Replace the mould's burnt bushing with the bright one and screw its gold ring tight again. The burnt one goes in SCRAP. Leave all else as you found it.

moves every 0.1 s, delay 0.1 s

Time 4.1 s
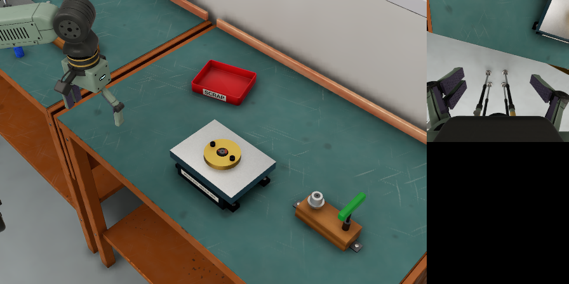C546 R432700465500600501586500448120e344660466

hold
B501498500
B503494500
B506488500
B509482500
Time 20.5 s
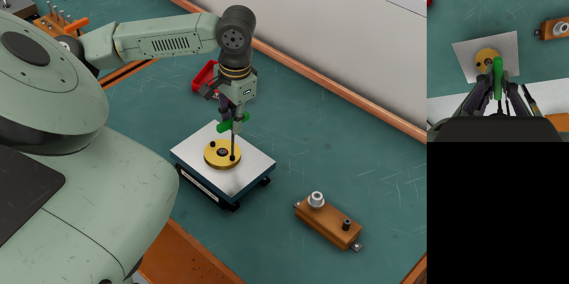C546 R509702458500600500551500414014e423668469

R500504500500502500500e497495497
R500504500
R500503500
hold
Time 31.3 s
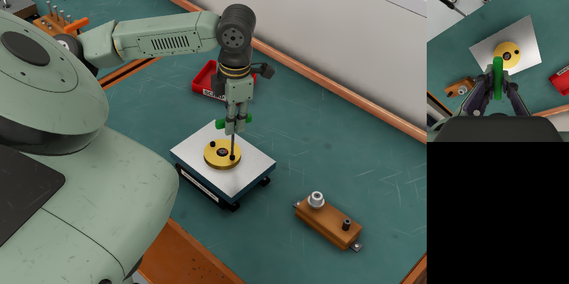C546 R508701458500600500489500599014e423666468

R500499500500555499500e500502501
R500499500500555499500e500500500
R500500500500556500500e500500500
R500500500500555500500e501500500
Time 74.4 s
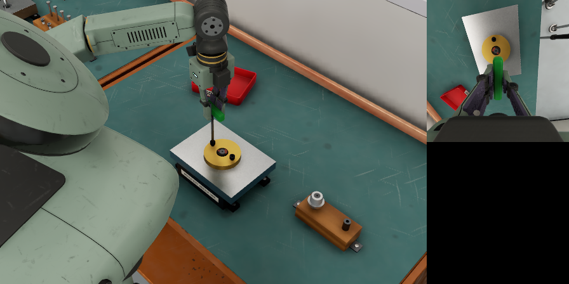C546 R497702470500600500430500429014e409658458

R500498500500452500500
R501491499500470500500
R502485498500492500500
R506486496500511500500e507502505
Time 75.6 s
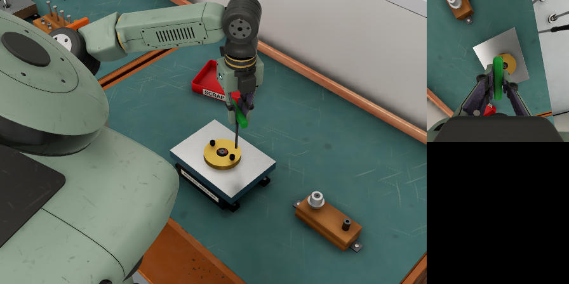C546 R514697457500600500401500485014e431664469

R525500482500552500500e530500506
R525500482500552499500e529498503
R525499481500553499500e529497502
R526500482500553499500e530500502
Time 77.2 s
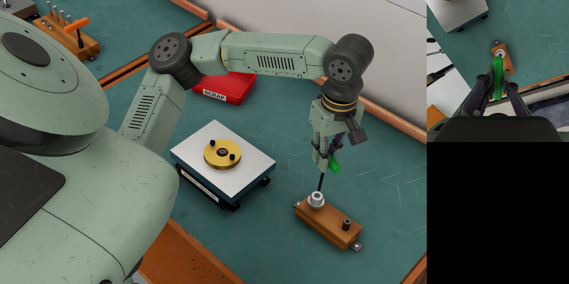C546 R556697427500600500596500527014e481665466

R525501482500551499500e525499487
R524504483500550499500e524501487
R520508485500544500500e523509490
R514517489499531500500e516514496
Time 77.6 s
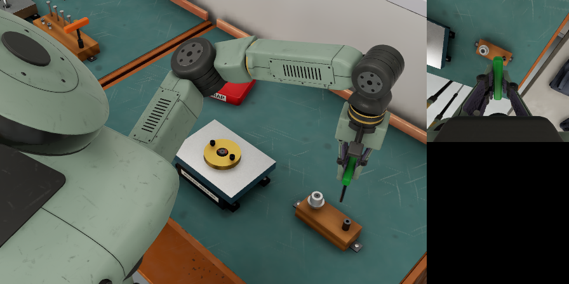C546 R568698419500600500585500447014e495667460

R508523494500516500500e505507500
R502521498500506499500e496498502
R500516500e494498503
R500510501e497500502
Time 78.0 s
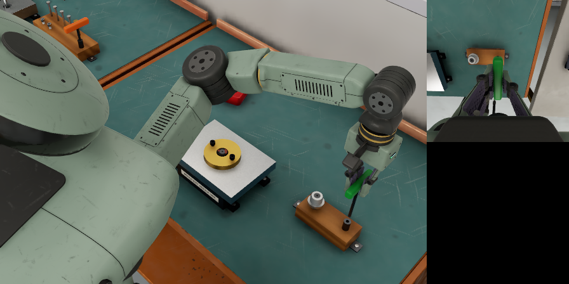C546 R571706416500600500571500430014e495668460

hold
hold
hold
hold
R499501500
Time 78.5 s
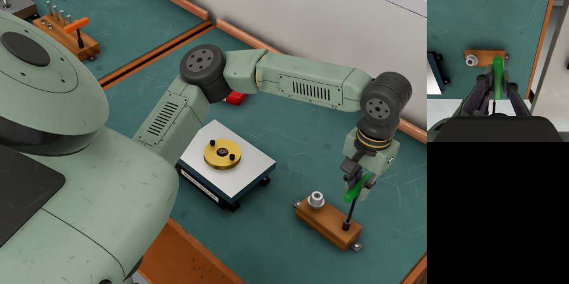C546 R571708416500600500571500430014e495669461

R499503500
R500505500
R500506500
R500504500
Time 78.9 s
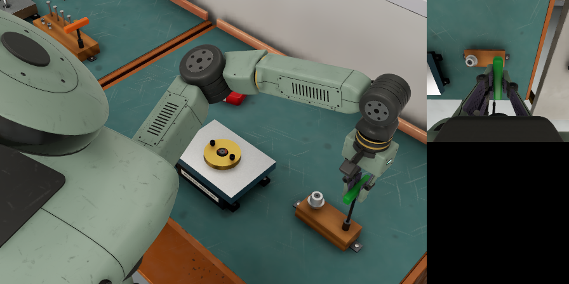C546 R571710416500600500571500430014e495669461

hold
hold
R500507500
R500516500
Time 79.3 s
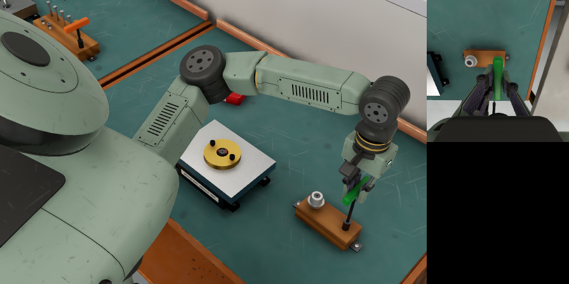C546 R571711416500600500571500430014e495670461

R500522500
R500524500
R500522500
R500516500
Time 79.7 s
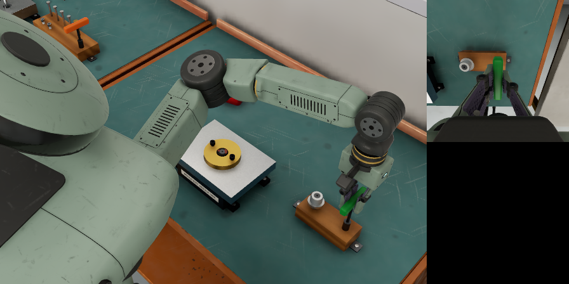C546 R571721416500600500571500430014e495675463

R500509500
hold
hold
hold
R500500500500500500511
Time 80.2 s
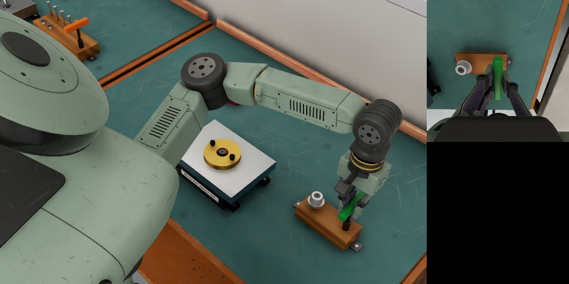C546 R571723417500600500571500430014e495676463

hold
hold
hold
hold
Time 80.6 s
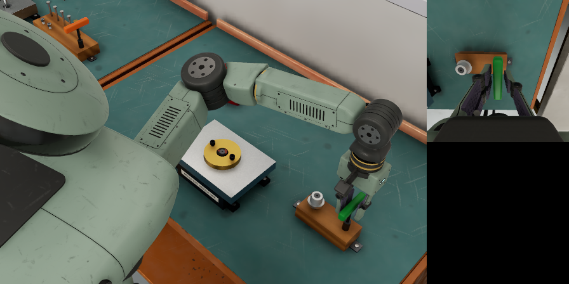C546 R571724417501600500571499430026e495676463

hold
R500495500500500500506
R500487500
R500476500500500500516
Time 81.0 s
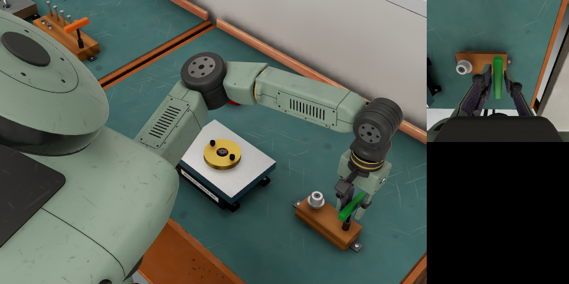C546 R571722417500600500571500430027e495676463

R499468501
R493469505500501500514
R485479511
R474489518500500501515
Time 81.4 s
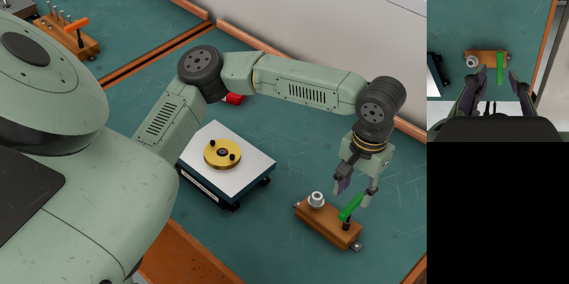C546 R568709419501600500571499429051e492669463

R464498525
R457503530500500500515
R455504532500500500500
R454504532500500501515e446502515
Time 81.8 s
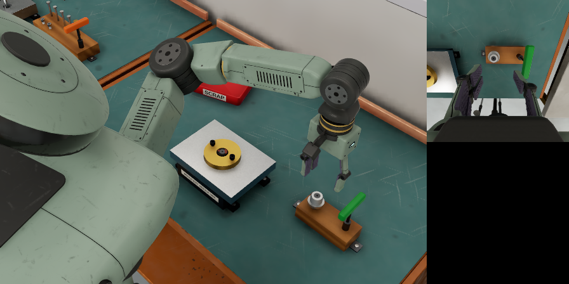C546 R551709431501600500571499430069e473672471

R455505532500500501500e444500511
R455504532500500501516e443499507
R454505532e443503504
R454505532500500501516e443501499
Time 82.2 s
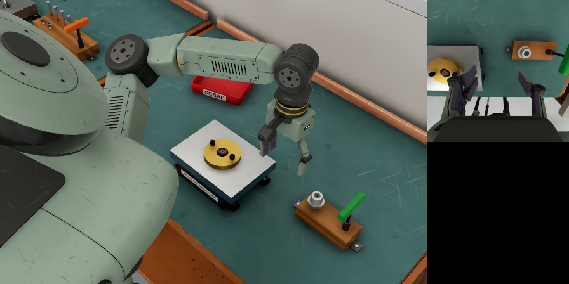C546 R531711444501600500571500430088e448672475

R455504531e443496493
R455504532500500500515e442494488
R456504531e448502488
R461508528500500501510e458511491
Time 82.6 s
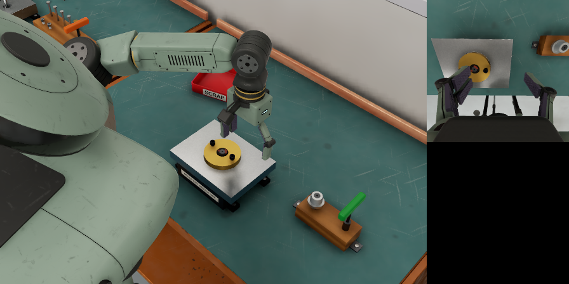C546 R512713457501600500571499429107e424672471

R470516521e467504489
R481520513e476496489
R492518506
R498513502
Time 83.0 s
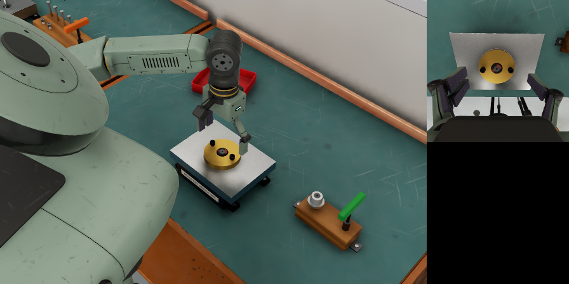C546 R503720464500600500571500429112e414673467

hold
R500502500
hold
hold
R500505500500500500497
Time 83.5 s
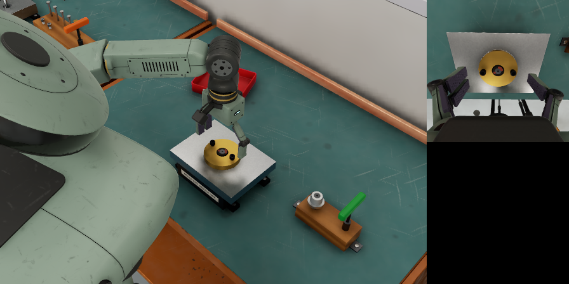C546 R503722464500600500571500429112e414674467

R500511499500500500494
R500515499
R500516500500500500496
R500515500
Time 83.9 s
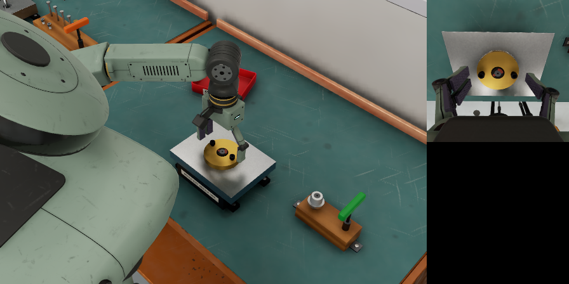C546 R503727464500600500571500429105e413677468

R500512500
R500506499
hold
hold
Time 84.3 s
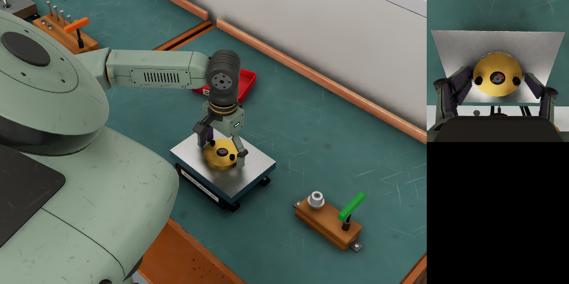C546 R503731463500600500571500429104e413678468

R500500500500500500476
hold
hold
hold
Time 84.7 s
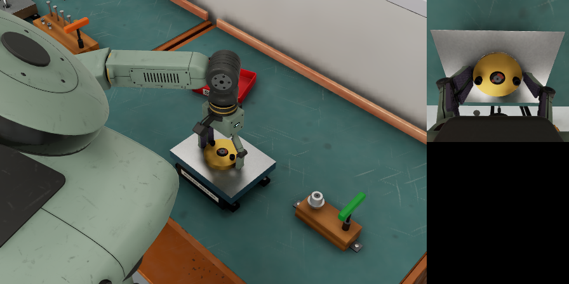C546 R503731463500600500571500429093e413678468

hold
hold
hold
hold
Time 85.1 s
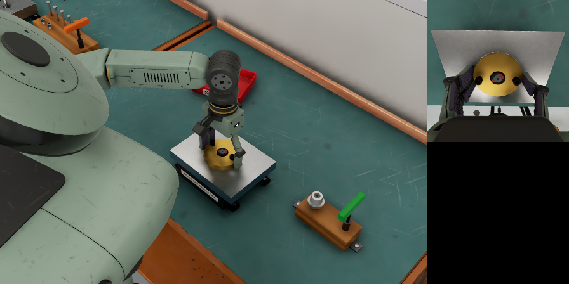C546 R503731463500600500571500429089e413678468

hold
hold
R500495500
R500489500
R500480500
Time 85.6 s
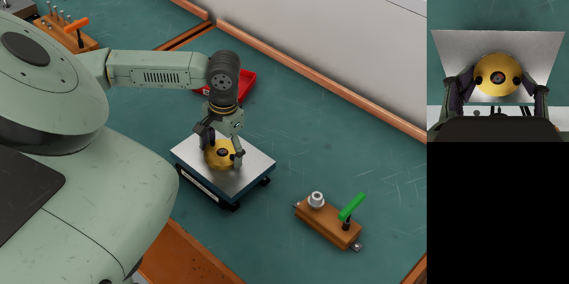C546 R503730463500600500571500429089e413677468

R499475501
R496473505
R491476510
R481485519
